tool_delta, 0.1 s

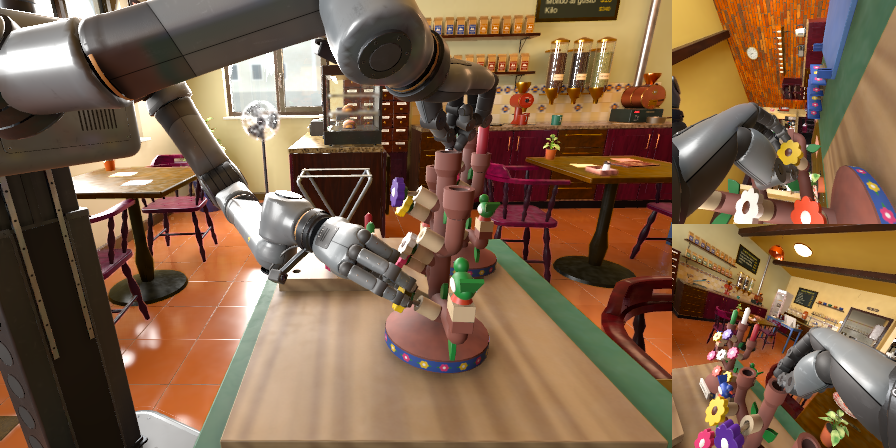R 147 50 494, 23 83 50, 78 -47 41, 0, tips 15 46 121, 24 52 124, 6 51 124, -13 41 60. L 77 236 433, 85 50 -18, -7 43 90, 32, tips 15 -20 123, 26 -71 125, 6 -66 124, -14 -43 56. Base. Camera 369, -1 31 95, 100 2 0

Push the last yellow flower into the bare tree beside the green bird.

R500502496501501499500t506526486i499483492m500484491r500501498 L501498493498498499501t500501500i500498500m500499500r500500500 B500500500
